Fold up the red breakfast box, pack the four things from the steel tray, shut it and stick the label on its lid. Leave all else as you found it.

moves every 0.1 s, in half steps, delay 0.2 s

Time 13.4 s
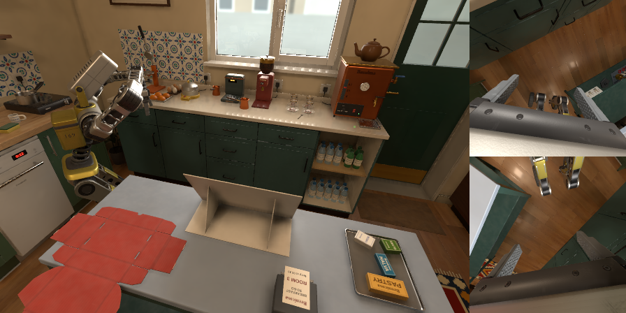C533 R377627566500600500443500582110e392585497 L352650658528596503556486419110e268611674

B570500499
B568500499
B566500500
B563500500
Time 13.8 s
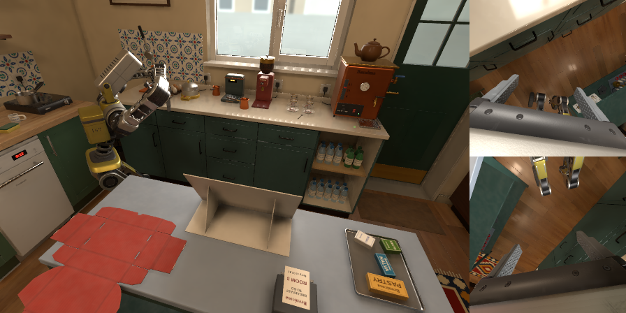C533 R403627584500600500444500583110e417585514 L378650676528596503556486419110e294611692

B559500499
B554500499
B549500500
B543500500
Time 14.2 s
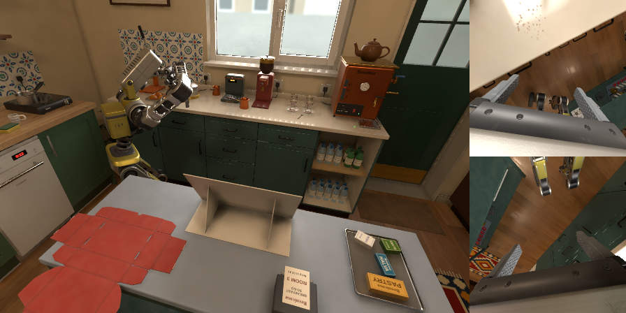C533 R426627599500600500444500583110e440585530 L401650692527596503556486418110e317611708

B536500500
B528500500
B521500500
B513500499
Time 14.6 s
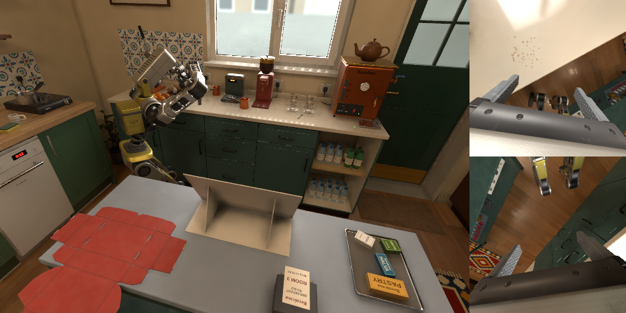C533 R442627610500600500444500583110e456585541 L417650703527596503556486418110e333611719

B506500499
B501500498
B501500495
B502500489
